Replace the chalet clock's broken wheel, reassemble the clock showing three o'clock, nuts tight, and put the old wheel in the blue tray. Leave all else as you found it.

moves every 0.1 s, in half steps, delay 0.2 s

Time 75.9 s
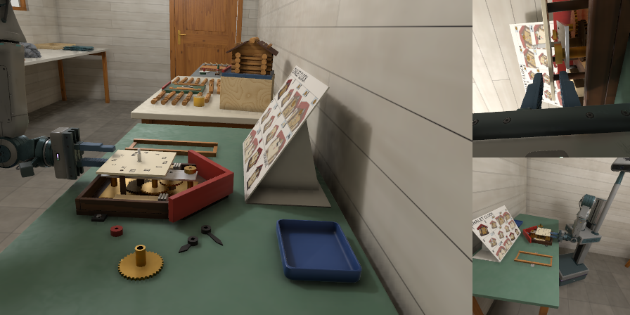C520 R435573439600500499500600500022e372485443

hold
R500500500500500500478
hold
hold
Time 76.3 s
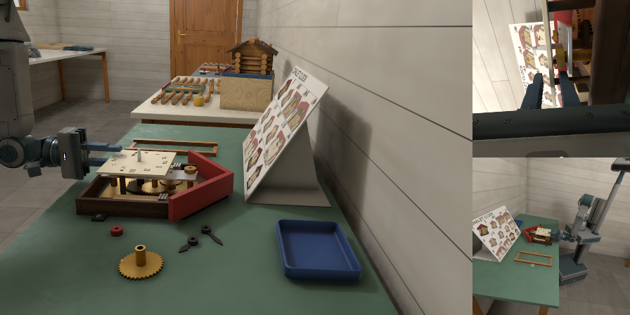C520 R438573439600500499500600500022e374485442

hold
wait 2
R500480500
R500460500
R499446502
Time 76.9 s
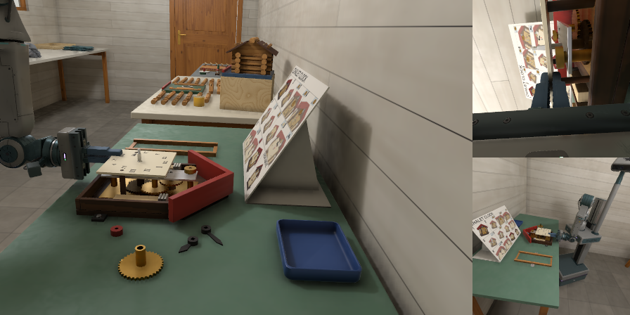C520 R438573439600500499500600500004e374485442

R498442509
R488456538500498500500
R476478570500494503500
R467496601500488503500
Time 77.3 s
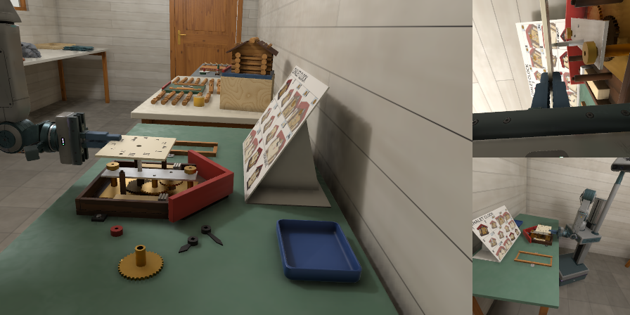C520 R438562440600500499500600500004e371475436

R462508619499482504500
R459516626499480504500
R459518626499478504500
R459522626500478503500
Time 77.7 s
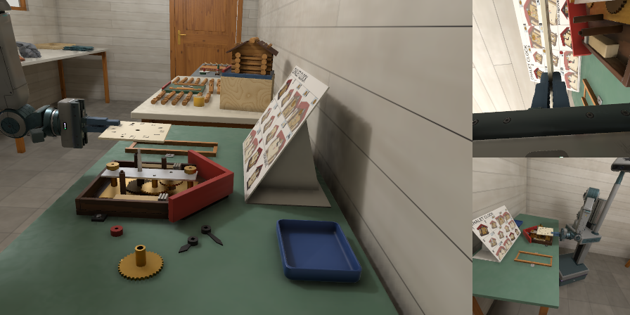C520 R432560460600503507497600500004e365474436

R460524625502478501500
R459526626500478500500
R460526625500480500500
R458528623501480498500
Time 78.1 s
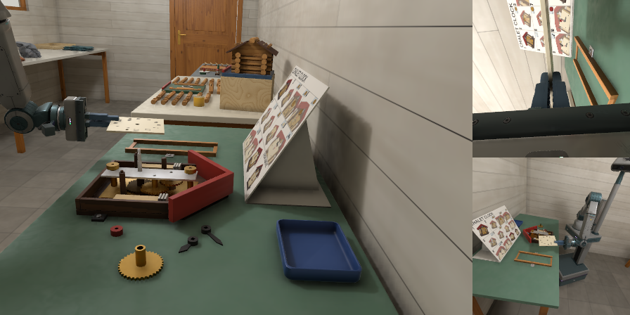C520 R423565487597505522495600499004e361481442

R458532623501478498500
R458536623501478496500
R460540619502480494500
R462548613501482496500
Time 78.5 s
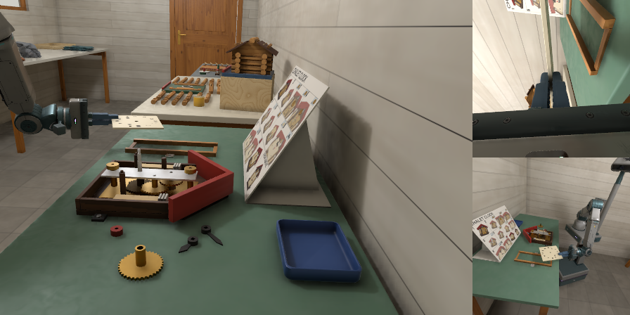C520 R414571515593504536496600499004e357492450

R466554603501484496500
R478558571
R488556538501496498500
R497544513
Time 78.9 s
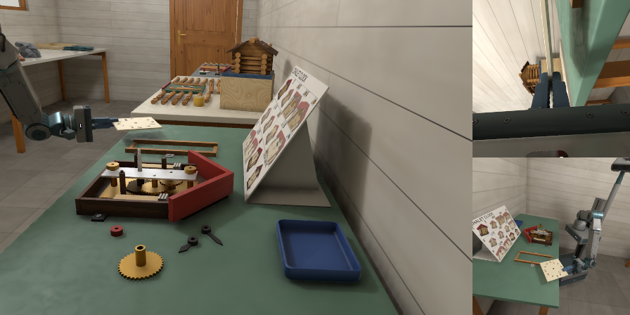C520 R405581539588501547500600499004e353511458

R499532502500498500500
R500518500
hold
hold
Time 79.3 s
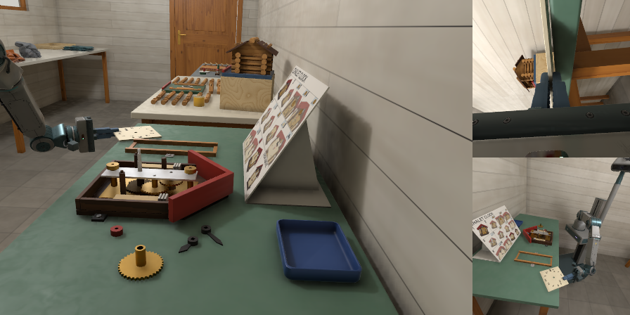C520 R404591544587500549500600500004e352522460

hold
R501502498500500503518
hold
hold
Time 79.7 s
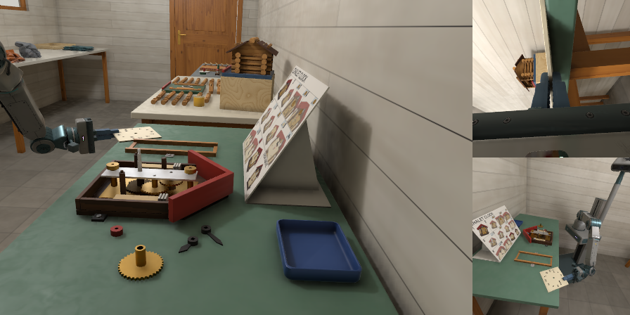C520 R404591544587499549501600500004e352523460

hold
R490500494
R473500485
R463496473
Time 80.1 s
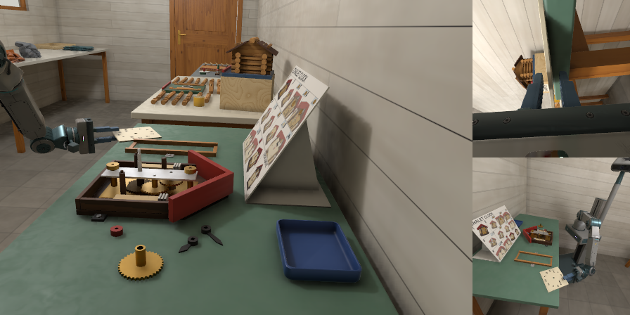C520 R404591544587500549500600500022e352523460

R463492460502500501500
R482484439511504515517
R507472410523512534500
R530466393532520549500e556386461
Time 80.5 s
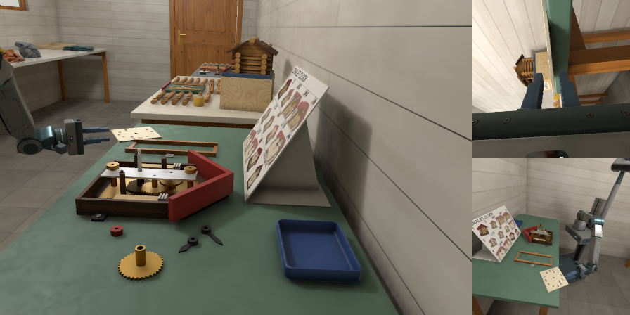C520 R396590537587501549498600501022e348518460

R541466387539526558500
R546468386544534562500
R549468386545538564500
R551470388544542562500
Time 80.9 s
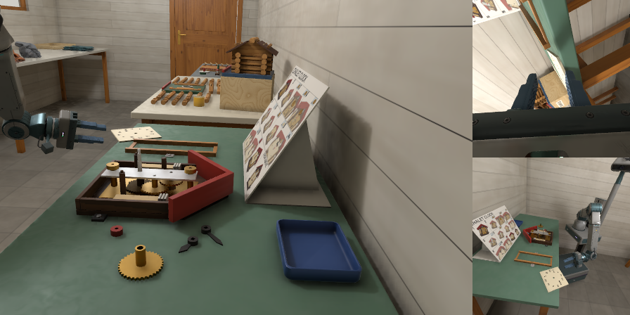C520 R402584514589523539464589529039e358496452

R549472389542548564500
R548474391541552563500
R547474392538554563500
R544476395535556563500
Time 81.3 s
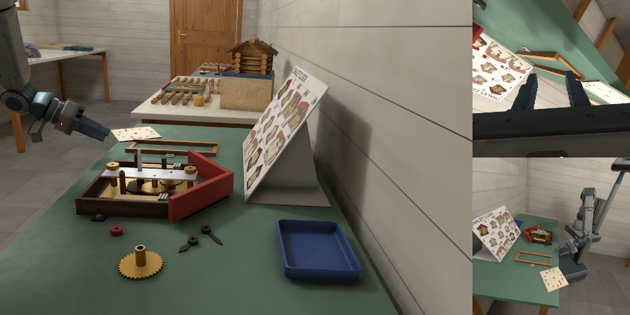C520 R413578490581554524446551567039e372474434

R542478398531558562500
R539480401527562561500
R539480404524564561500
R539480407518564561500
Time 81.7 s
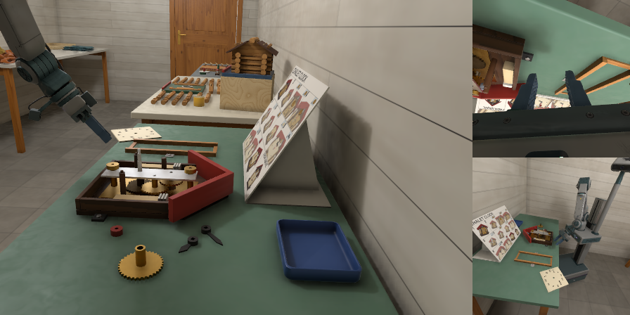C520 R421574470561578513463514592039e380458410

R538480408512566559500
R536482407507562556500e554502414
R536486404502554549500e550508422
R534496416501540535500e540510442
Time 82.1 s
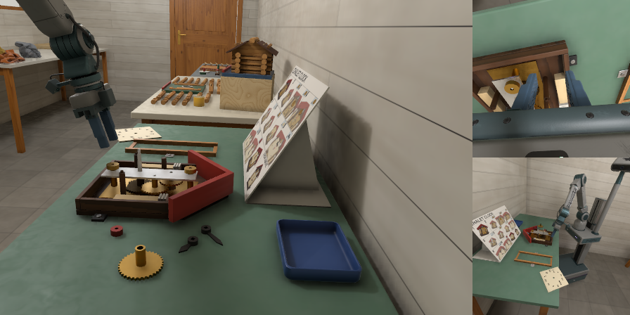C520 R429569447522598502515494599039e387452390

R526510443500520518500
R515514468499508507500
R506510487
hold
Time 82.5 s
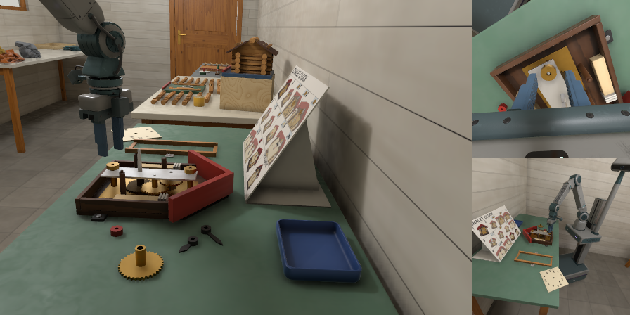C520 R435570431500600500539500592039e395454377

hold
hold
R500514500
R500528500
R500534500
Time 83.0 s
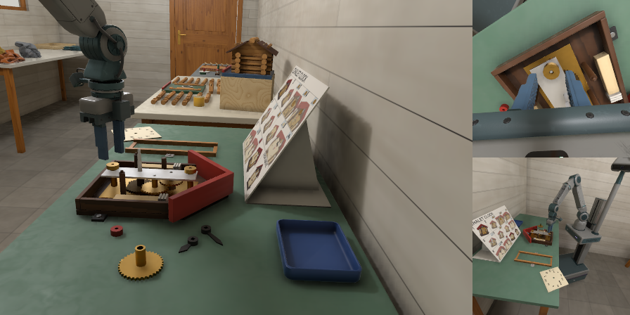C520 R435570431500600500540500592039e396454377

R500532500
R500520500
R499508502500500500461
hold
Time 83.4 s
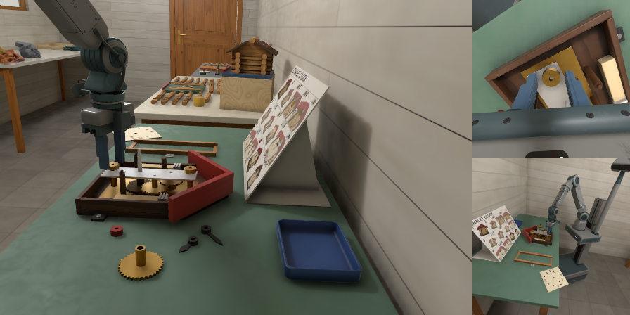C520 R436577430500600500539500592039e400457379

hold
hold
R500498500500492500500
R500498500501452498500
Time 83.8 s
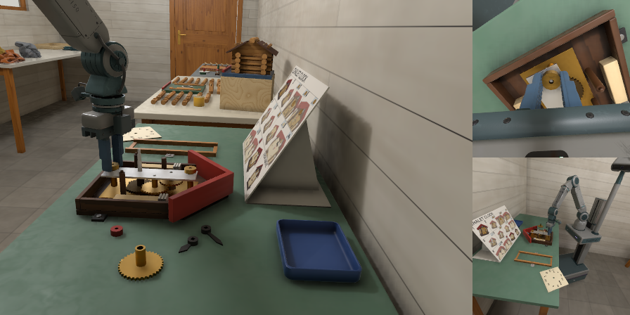C520 R435578431500600500539500592024e400457379

R500498500501410498500e519512472
R500498500501390498500
R500498500501386498500
R500498500501386498500e529518464
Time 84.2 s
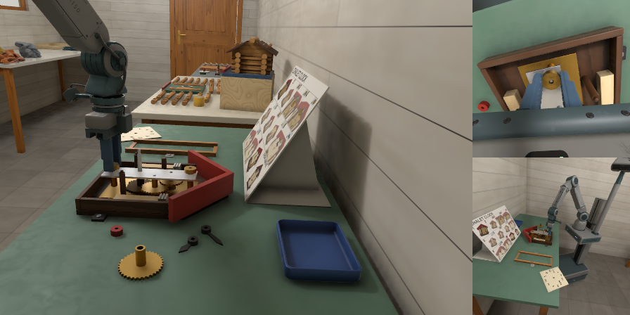C520 R435578431500600500506500600024e402459376

R500498500501386498500
R500498500503386500500
R500498500502386501500
R500498500500386500500e533530462
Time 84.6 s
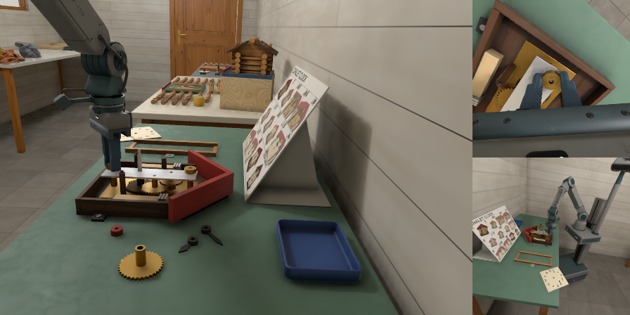C520 R435578431500600500428501570024e408463369

R500496500501386498500
R500496500503386500500
R500496500500386500500e532538464
R500496500501386498500
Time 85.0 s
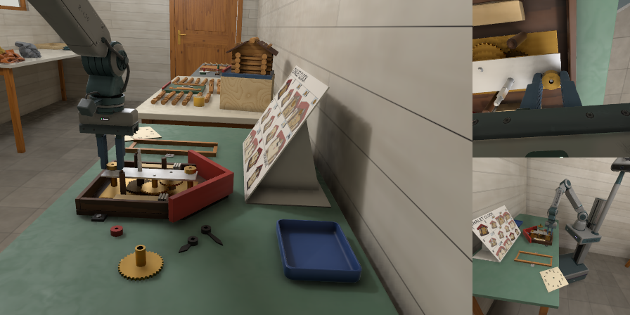C520 R435578431500600500400500491024e415469362

R500496500501386498500
R500496500501386498500e529540470
R500496500501386498500
R500496500503386500500
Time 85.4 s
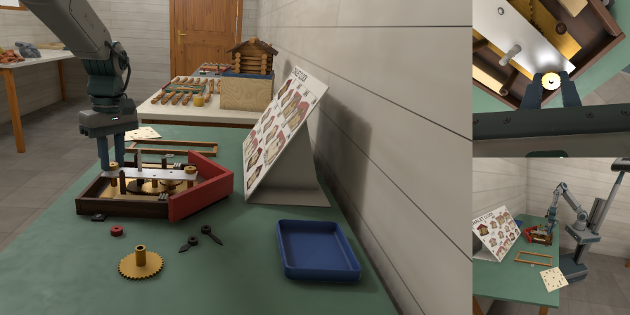C520 R435578431500600500441500419024e421477355

R500496500502386501500e522544474
R500496500501386498500
R501496498501394498500e520540480
R501496498500434500500
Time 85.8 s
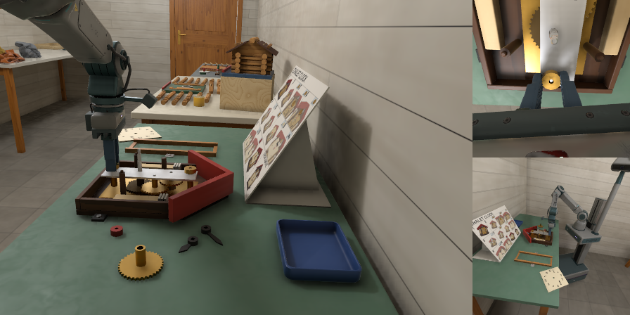C520 R435578431500600500523500403024e427486350

R501496498500476500500
hold
hold
R501496498500502500515
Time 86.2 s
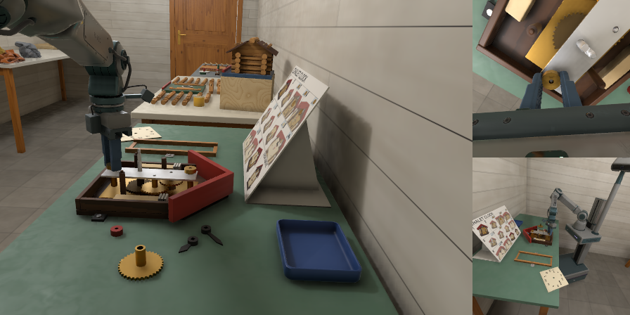C520 R435578431500600500568499426024e430492348

hold
hold
hold
R497502500500508500500
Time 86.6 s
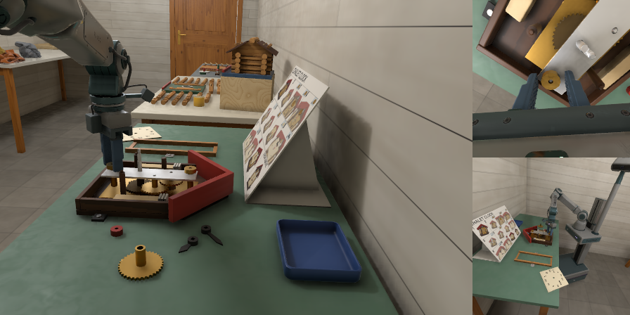C520 R436578431500600500568499426039e430492347

R497500500500546500500
R499500502502588501500
R499500502502610501500e480464514
R500500500499612502500
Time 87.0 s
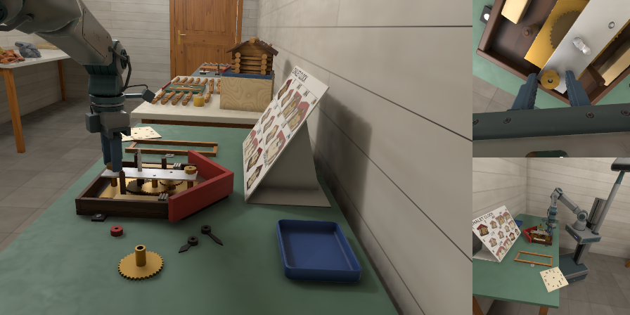C520 R436578430500600500562500422039e429490348

R501500498499612502500e477460520
R500498500500614500500
R498500499500614500500e473460524
R499500502499612502500
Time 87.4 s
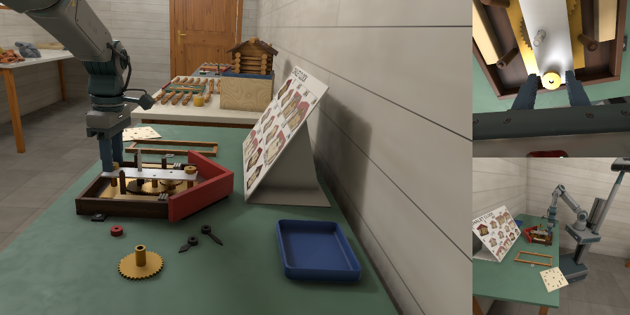C520 R436578431500600500477500403039e424481352

R500500500499612502500
R500498500500612500500e471464530
R500498500500612500500
R500500500500612503500
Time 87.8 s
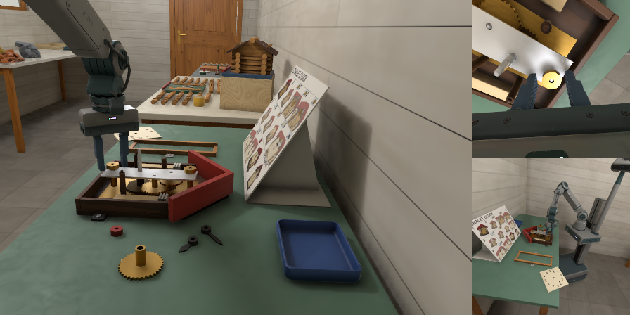C520 R436578431500600500412500453039e418472358

R499500502500612500500e471470533
R500500500500612500500
R500500500499612502500
R500500500499612502500
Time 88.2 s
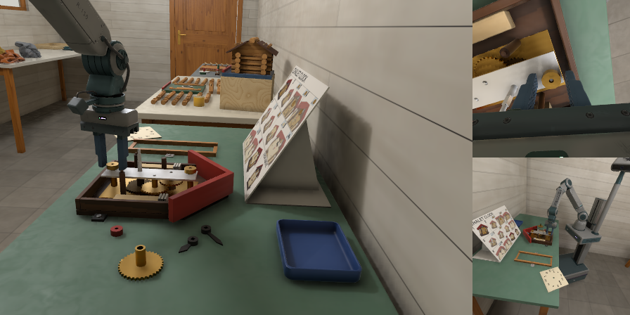C520 R435578431500600500406500535039e412465365

R500500500500612500500e471480530
R498500499500612500500
R498500499500612500500
R500500500500612500500e476486530
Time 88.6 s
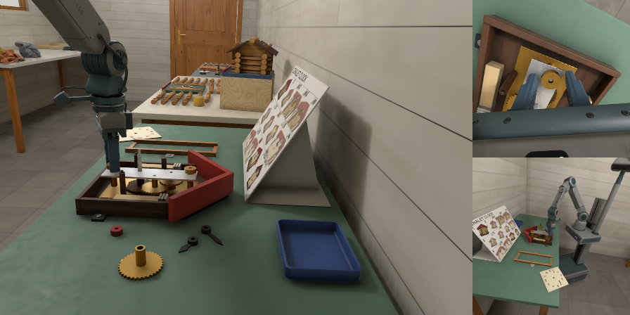C520 R435578431500600500464500593039e405460373

R500500500499612502500
R503500500500612500500
R500500500500612500500
R498500499500612500500e479494524
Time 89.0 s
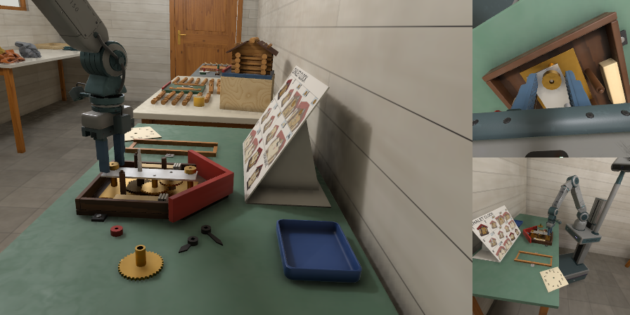C520 R435578430500600500536500593039e400457379

R500500500500612500500
R500500500499606502461
R500498500500566500500
R500498500500522500500
